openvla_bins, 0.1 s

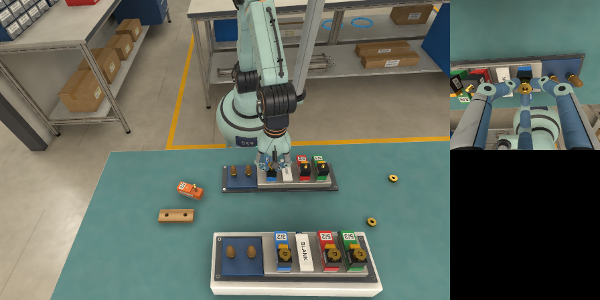R 144 45 801, 9 65 76, -81 -39 43, 19, tips 0 -17 147, 16 9 146, -15 9 146. Base. Camera 758, -8 -65 -76

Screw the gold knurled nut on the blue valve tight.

128 128 128 129 139 140 10 128 124 130 133 131 130 124 133 130 128 128 128
